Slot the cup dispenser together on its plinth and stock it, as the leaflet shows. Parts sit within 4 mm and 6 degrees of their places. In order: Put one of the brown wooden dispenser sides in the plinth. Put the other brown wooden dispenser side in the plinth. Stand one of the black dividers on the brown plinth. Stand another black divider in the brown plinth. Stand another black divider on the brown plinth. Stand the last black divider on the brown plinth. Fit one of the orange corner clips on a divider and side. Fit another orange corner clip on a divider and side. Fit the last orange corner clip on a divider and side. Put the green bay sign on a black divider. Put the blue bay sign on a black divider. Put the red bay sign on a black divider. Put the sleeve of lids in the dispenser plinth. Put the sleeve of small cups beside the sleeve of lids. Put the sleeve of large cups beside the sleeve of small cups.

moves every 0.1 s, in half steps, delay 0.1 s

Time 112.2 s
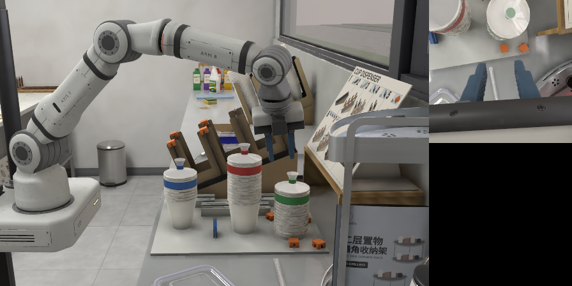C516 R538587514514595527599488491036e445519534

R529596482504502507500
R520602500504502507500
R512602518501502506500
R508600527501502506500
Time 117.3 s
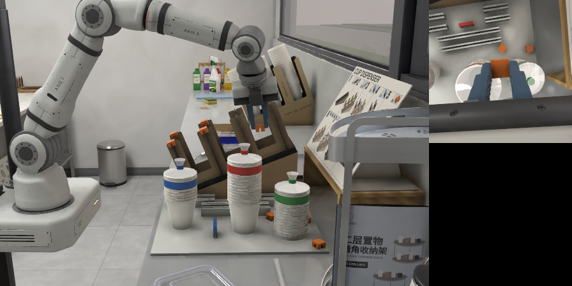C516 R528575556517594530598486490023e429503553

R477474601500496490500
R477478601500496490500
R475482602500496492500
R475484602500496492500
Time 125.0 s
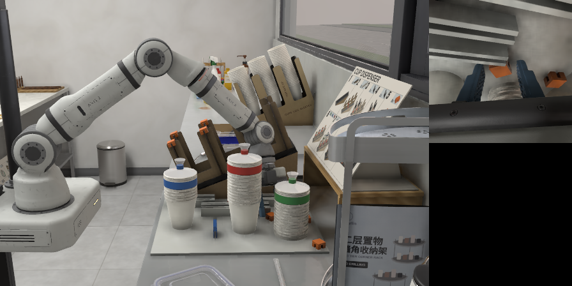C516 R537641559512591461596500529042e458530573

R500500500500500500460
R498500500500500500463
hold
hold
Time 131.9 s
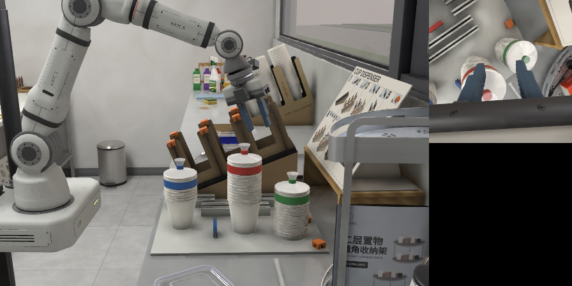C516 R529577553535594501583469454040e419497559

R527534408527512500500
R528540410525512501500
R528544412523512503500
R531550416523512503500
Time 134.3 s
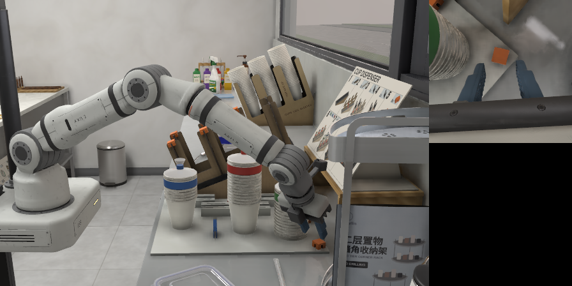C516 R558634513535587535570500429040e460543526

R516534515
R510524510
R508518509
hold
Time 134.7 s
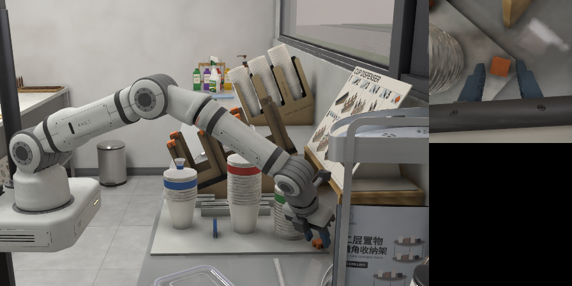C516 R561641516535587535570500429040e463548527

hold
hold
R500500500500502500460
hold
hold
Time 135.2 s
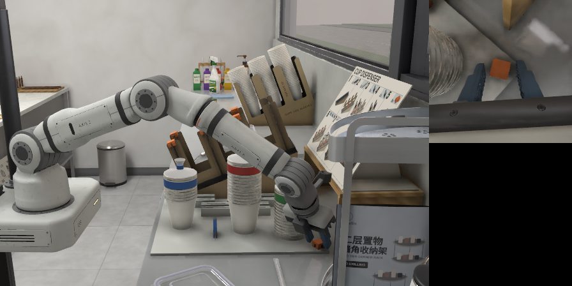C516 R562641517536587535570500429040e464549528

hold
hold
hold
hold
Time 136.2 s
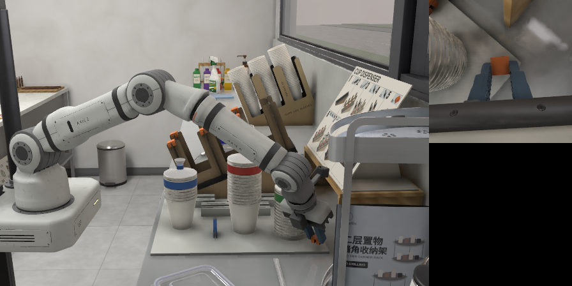C516 R559636515536587535570500428023e461544527

R448408478
R446406479
R446408479
R448406485
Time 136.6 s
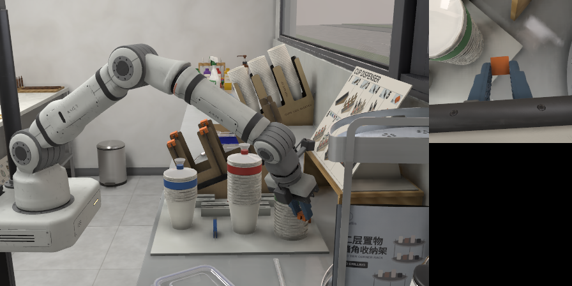C516 R549617511536587535570500428023e451529527

R449404492500502500500
R453404508500504500500
R456406524500508498500
R465412546500510498500
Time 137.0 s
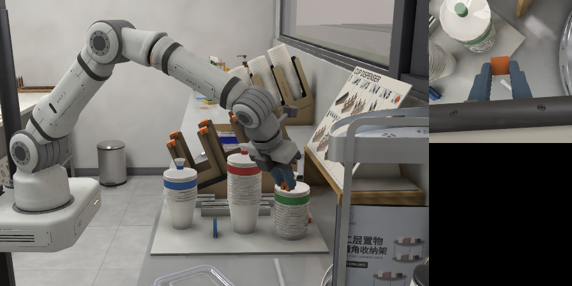C516 R538597509537586534568499427023e439515530

R475420565499514496500
R485432581499516496500
R493444590499518494500
R498452595501518494500
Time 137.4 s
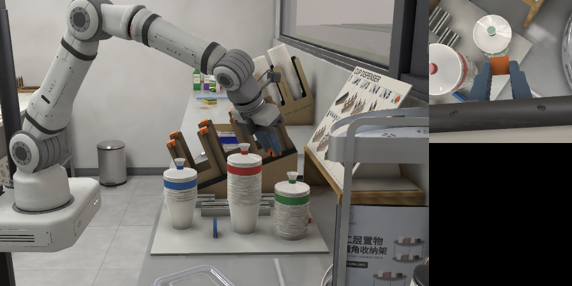C516 R533580522543585529561497421023e426503541

R503458600501518494500
R505464601501518494500
R506468603502518491500
R504470604502518491500
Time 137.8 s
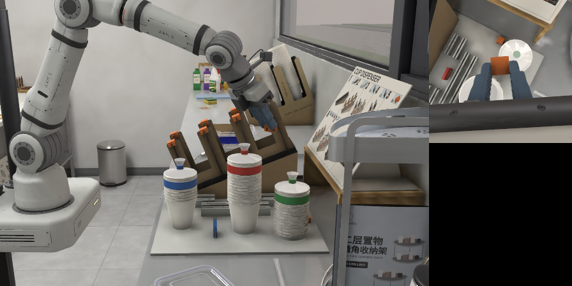C516 R533571543550583523549494413023e417496552

R502472604502518491500
R504476604504518491500
R506480603504518491500
R504484604504520491500
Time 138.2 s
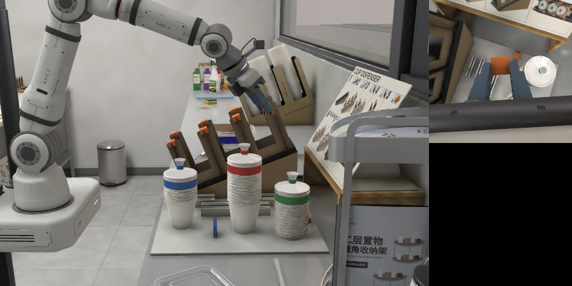C516 R534566565558579517536493407023e410493560

R504486605504520491500
R505488607504518489500
R504492605506518489500
R504496605506518489500
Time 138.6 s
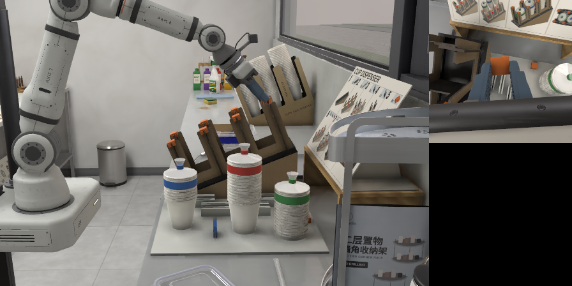C516 R535563587566575510523493403023e408493567

R504498605506518489500
R507500607507518486500
R506500605507518486500
R505498597508516488500
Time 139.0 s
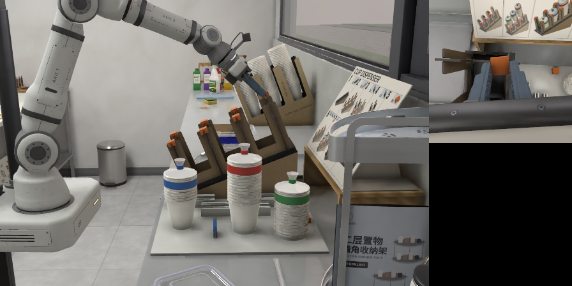C516 R536562610573568504510496401023e411495575

R504498587506514489500
R503500563504510491500
R501500541503506495500
R500498518
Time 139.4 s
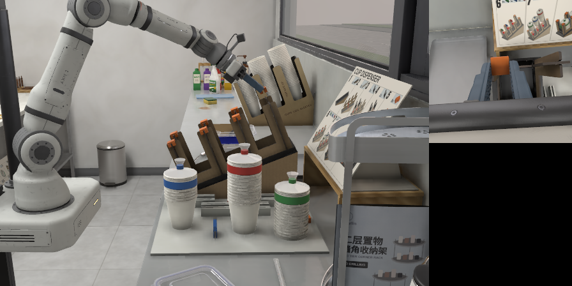C516 R537563628578563499500499400023e415498584

hold
hold
hold
R500508498
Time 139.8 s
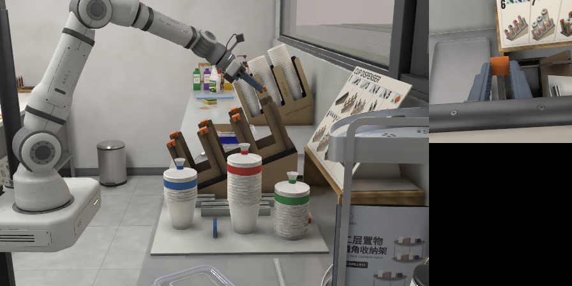C516 R537562631578562499499500400023e415498585

R500518500
R502522502
R506516501
R510510498
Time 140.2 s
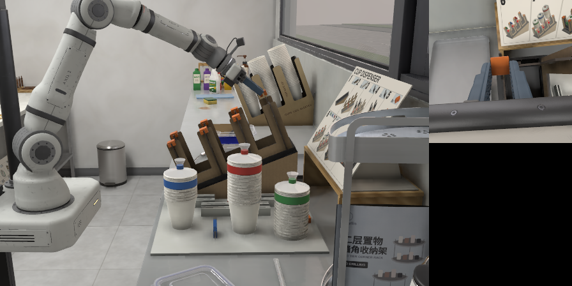C516 R538566631578562499499500400023e416499586

R512506497
R510510500
R506512501
R504510499
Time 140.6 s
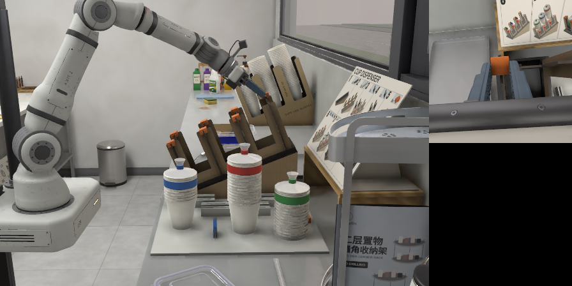C516 R539568631578562499499500400023e418500586

R502504500
hold
R500498500500500498500
hold
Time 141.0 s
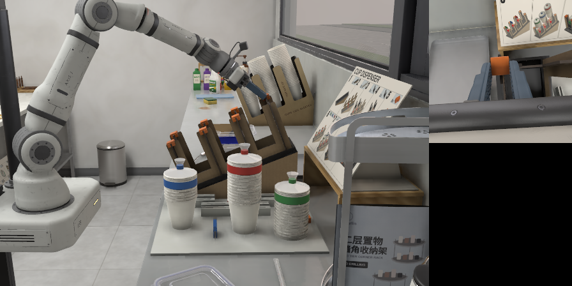C516 R540569631578562499499500400023e419500587

hold
R500502500
R502506500500500500510
hold
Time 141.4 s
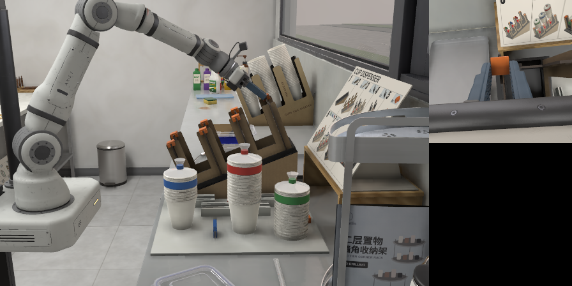C516 R540569631579562499499500400023e419500587

R500502500
hold
hold
hold
R490492500
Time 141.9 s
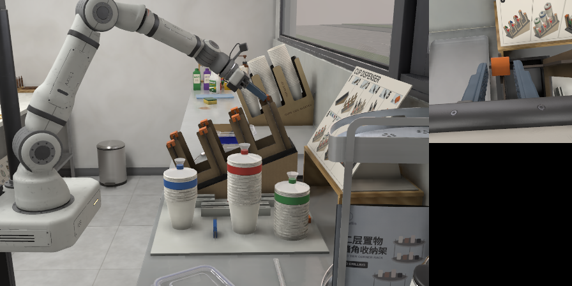C516 R540570631578562499499500400033e419500587

R478482501498500500500
R459468501489494504500
R446460497480488510500
R445456491472482514500
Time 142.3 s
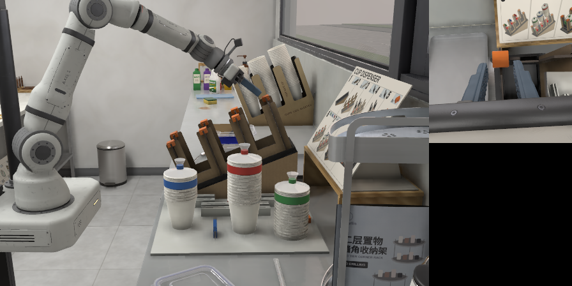C516 R534565631577563497502494400033e415498586

R450458484470480515503
R466462475468480515500
R480466463470480515504
R500472451470480515500
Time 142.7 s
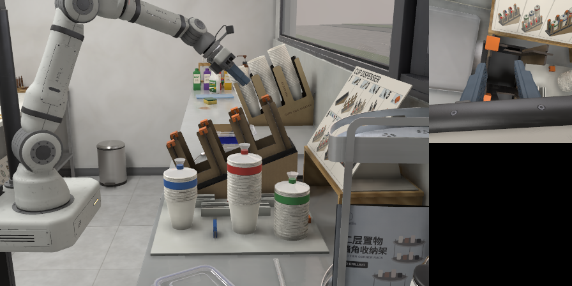C516 R525556627571570494517474405037e407495581

R514478442471478516503
R527486433471478516500
R535492427473478516500
R539500424473476516500
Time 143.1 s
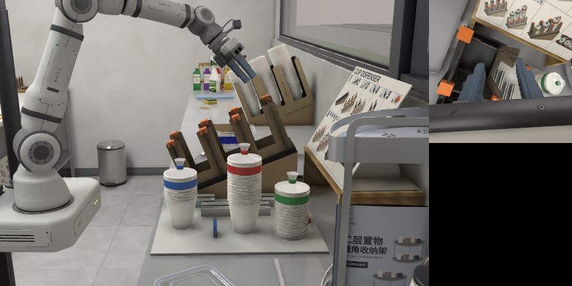C516 R528552614564576489536458416040e408494578

R541508424473476516500
R540518422473476516500
R540528422475476518503
R541538424475476518500
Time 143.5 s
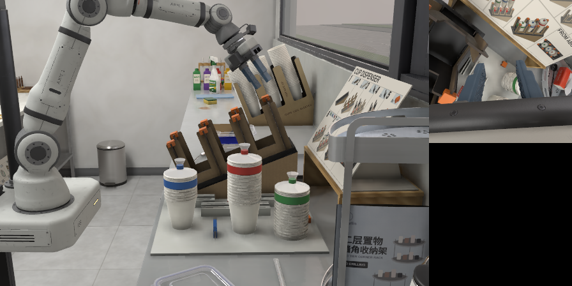C516 R537555597557581485555449434040e415496576

R541548426475476518500
R540556428475474518500
R537560433477474517500
R531564442479474519500
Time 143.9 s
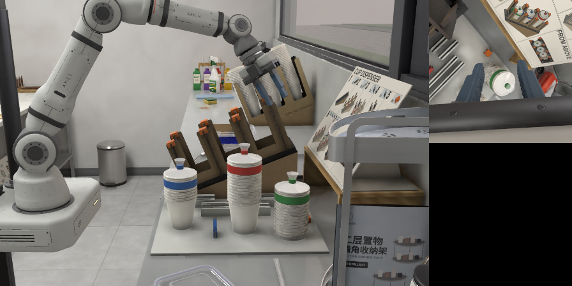C516 R545565582549585480572448455043e425501573

R526568451479474519500
R524572460478474519500
R522576467479474519500
R518580471480474521500
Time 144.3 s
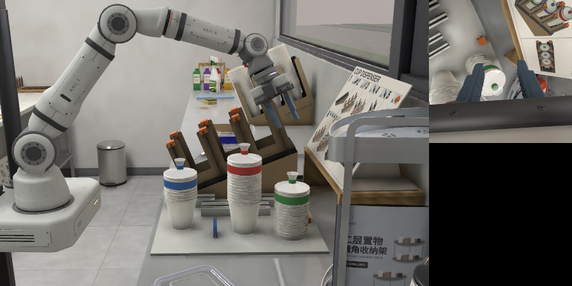C516 R551580572541588475586454478043e436507572

R515584476482474520500
R514586481482472520500
R513586483482472520500
R513586483484472522500
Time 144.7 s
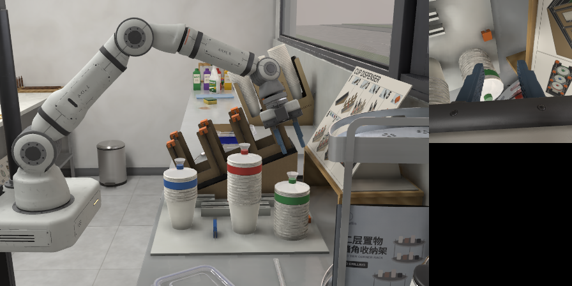C516 R554598567532590471594467502043e446516572

R513586483484474522500
R512586481484474522500
R513584483487472523500
R513580483489474523500
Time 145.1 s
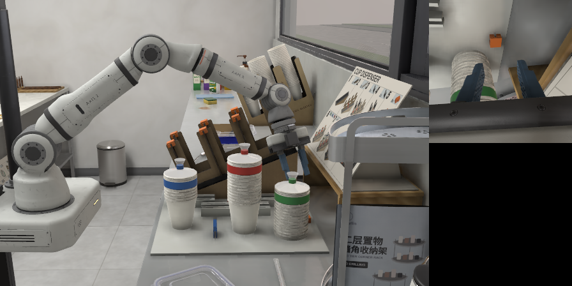C516 R557617563523591466596484524043e456527572

R511572485490478519500
R506552490493482514500
R503532493496488509500
R501512496
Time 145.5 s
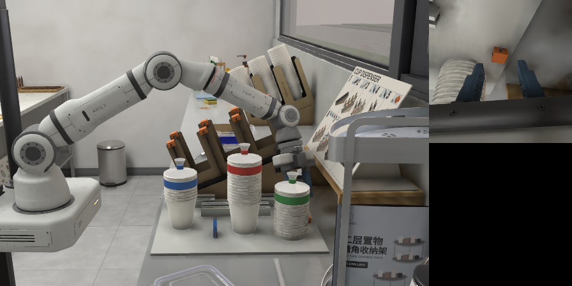C516 R559630560517591463592499539043e464538572

hold
R500498500
hold
R500502500
R501510496498498500500
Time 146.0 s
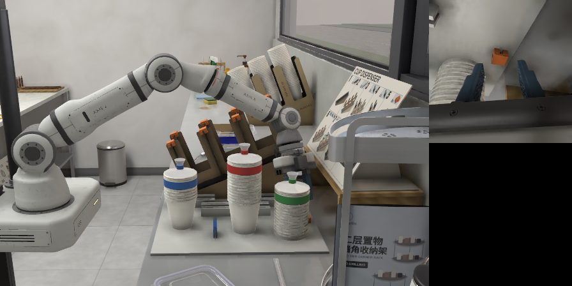C516 R559631560516591463592500540043e465540572

R502522489498496500500
R505532485500496500500
R504538481500496500500
R504534483500496500500
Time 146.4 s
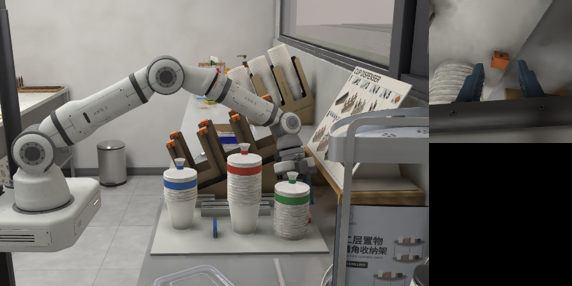C516 R560635558517591463591500542043e466542572

R503526487500496500500
R501514494
R500506498500498500500
hold
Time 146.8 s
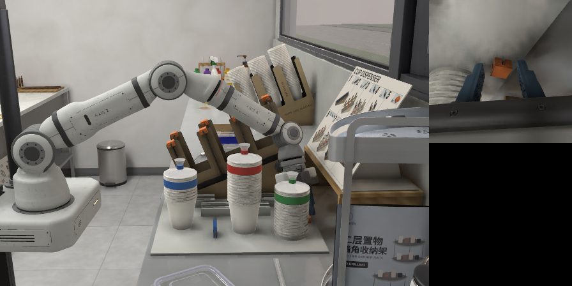C516 R560641555518591463590500544043e468545570

R500498500500500500460
R500498500500500500460
R500500500500500500460
R498500500500500500461
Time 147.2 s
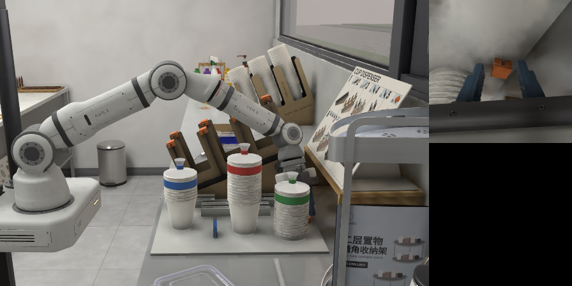C516 R560641555518591463590500544039e468545570

hold
hold
hold
hold
R499488504
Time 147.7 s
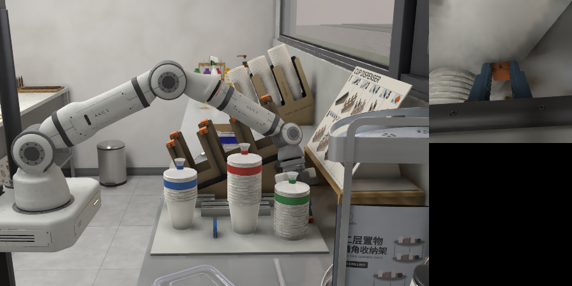C516 R560641555518591463590500544023e467545570

R495474507500502498500
R490450512501506496500
R485428514501508494500
R481410516502510491500
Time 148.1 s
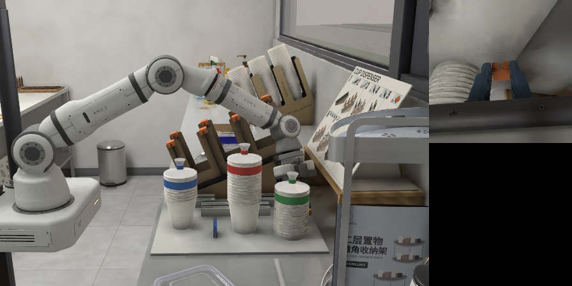C516 R559634557519591463591498542023e466541571

R479402517502512491500
R479400517502514491500
R479400517502514489500
R479398519502514489500
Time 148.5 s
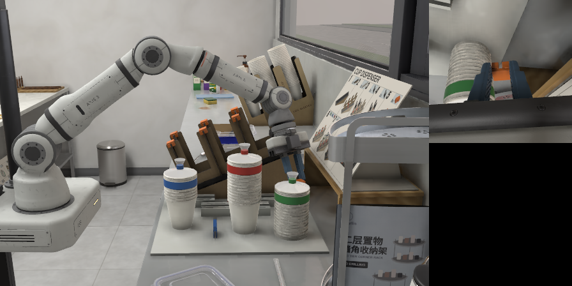C516 R555614561522590462594491534023e457528572

R479398519502514491500
R479400519502514491500
R480402521502514491500
R477402527502512489500
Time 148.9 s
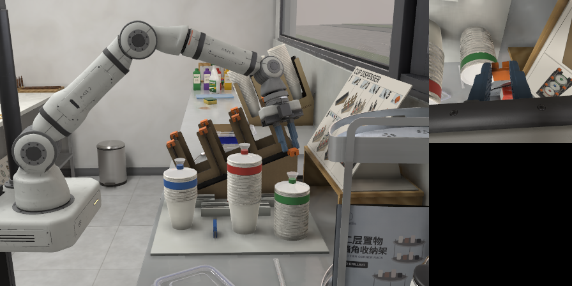C516 R551592565525589461596484524023e448518573

R479406535502512489500
R479410547500512492500
R480418558503512493500
R480428568502512491500
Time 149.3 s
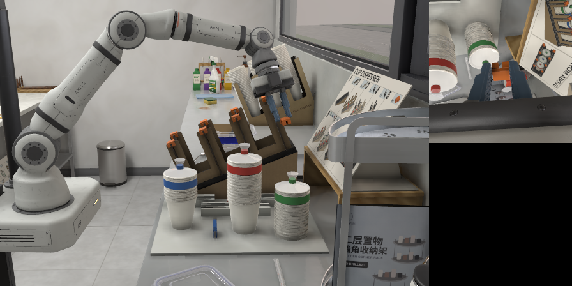C516 R546573573527588460596477515023e441512576

R478436576502512491500
R476456587502512491500
R475476593502512489500
R476494589502512489500
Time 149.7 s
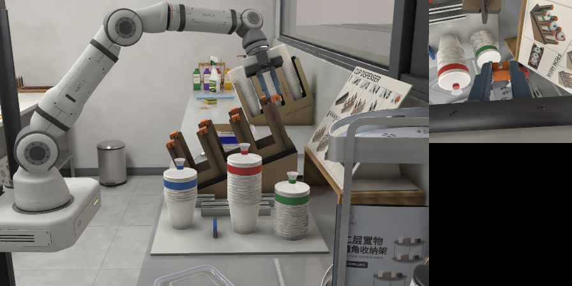C516 R542561590530586459595470506023e437510582

R478504578504510491500
R485510556503508493500
R491508535
R495504515502502500500
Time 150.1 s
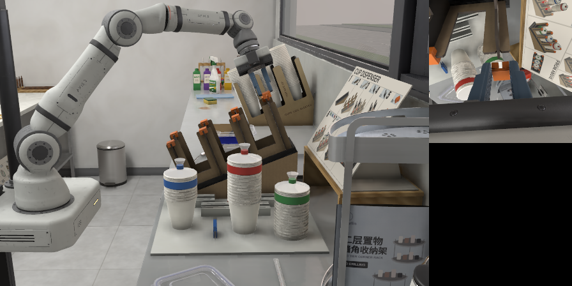C516 R538562605532585458593464499023e435511589

hold
hold
hold
R504508501
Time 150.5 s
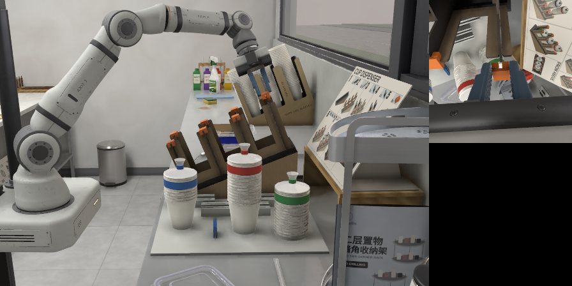C516 R538562606532585459593464498023e435511590

R506516501
R508518500
R506516499
R504512499
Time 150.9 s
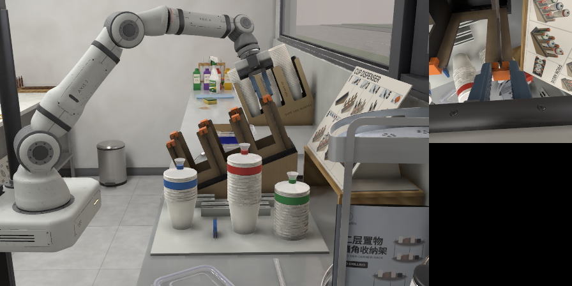C516 R539565606532585459593464498023e436512590

R504510499
R506512501
R506512501
R502508502
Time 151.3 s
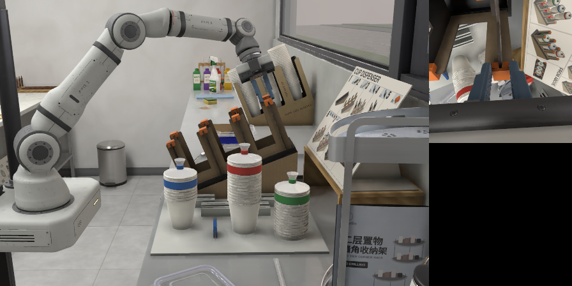C516 R540568606532585459593464498023e437513591

R500502500
hold
hold
R500502500
R502504500500500500510
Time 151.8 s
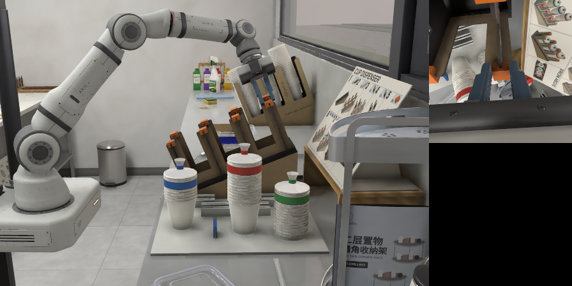C516 R540569606532585459593464498023e437513591

hold
hold
hold
hold
